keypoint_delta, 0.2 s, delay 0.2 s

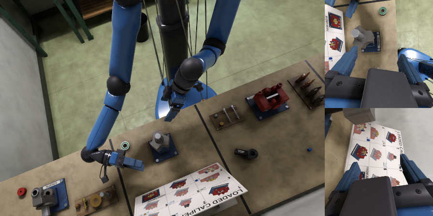R -194 908 143, 97 12 -23, 12 -99 -2, 94. L -71 796 352, -45 86 -24, -15 19 97, 94. Base. Camera 1071, -10 91 40, 99 11 0

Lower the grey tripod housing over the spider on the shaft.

done
